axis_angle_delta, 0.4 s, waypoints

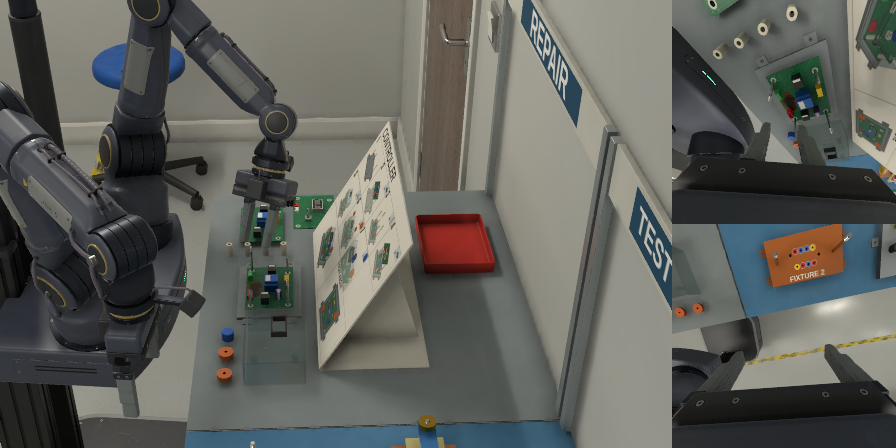R 251 -497 1066, 0 0 -100, 0 -100 0, 110. L 334 11 959, -17 -43 -89, 93 -37 0, 36. Base. Camera 595 -1494 2002, -6 83 -55, 100 7 0

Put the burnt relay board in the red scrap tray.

right position: 0.0 0.0 0.0
left position: 3.1 -3.2 -5.1; rotation: -0.42 0.06 0.91 30.8
base: 0.0 0.0 0.0
